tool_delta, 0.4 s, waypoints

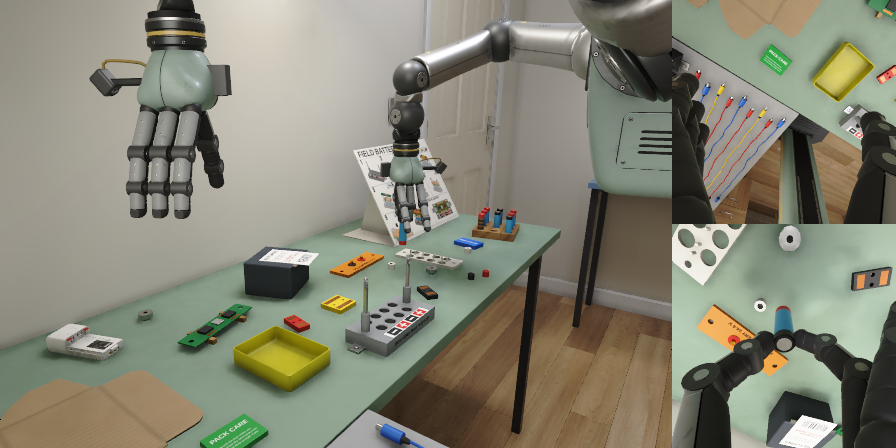R 157 285 1064, 0 100 1, 21 1 -98, 13, tips 0 -16 144, 23 87 141, 0 14 146, -23 87 141. L -165 103 523, 0 100 0, 13 0 99, 126, tips 0 76 145, 23 -74 147, 0 -74 147, -23 -74 147. Base. Camera 428, 0 27 96, 100 1 0

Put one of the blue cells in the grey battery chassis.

R388594490500499500488t500511496i500502499m500481492r500502499 L500499500
